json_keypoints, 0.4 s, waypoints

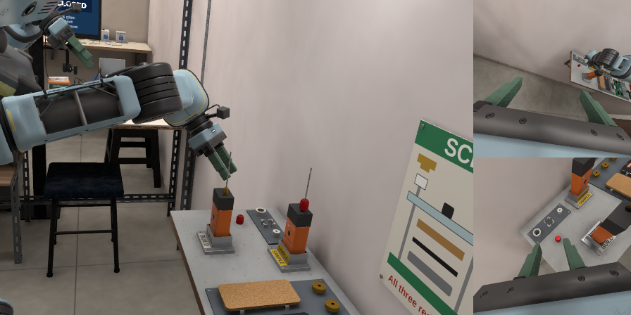R 655 -52 124, 48 -45 -75, -68 -73 1, 42. L 374 357 315, 66 -38 -65, -18 -92 35, 110. Base. Camera 170 -1001 552, 44 83 -34, 90 -43 12
{"right": {"points": [597.9, 3.0, 214.1, 676.1, -29.1, 123.4, 633.9, -74.0, 123.9]}, "left": {"points": [295.2, 403.0, 393.0, 362.2, 297.7, 337.8, 386.2, 417.0, 292.2]}, "base": [0.0, 0.0, 0.000]}

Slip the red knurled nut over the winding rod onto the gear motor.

{"right": {"points": [616.8, -31.8, 114.8, 695.0, -63.7, 24.2, 652.9, -108.7, 24.7]}, "left": {"points": [295.3, 402.9, 393.0, 362.2, 297.6, 337.8, 386.2, 416.9, 292.2]}, "base": [0.0, -0.1, 0.000]}
